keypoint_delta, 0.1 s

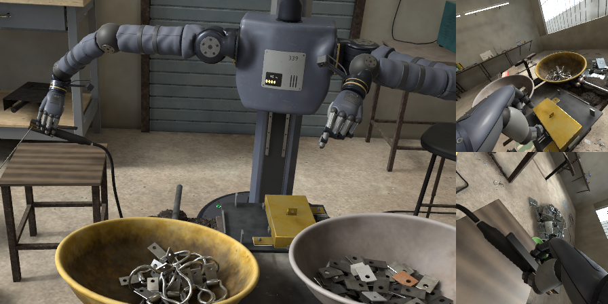R -588 752 1746, -31 95 8, 12 12 -99, 22, tips 18 29 124, 22 67 126, 4 65 124, -12 60 121, -28 64 109. L 258 479 1142, -35 92 -17, 20 25 95, 24, tips 15 -19 124, 15 -74 125, 7 -44 74, -10 -40 66, -22 -39 59. Base. Camera 1296, 3 42 91, 100 -6 0

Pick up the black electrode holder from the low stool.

R500485500504502485500499514t499531488i499478492m500492498r500498499l500500500 L501487501501501504499499495t500500500i500500500m500500499r500500500l500500500 B500500500
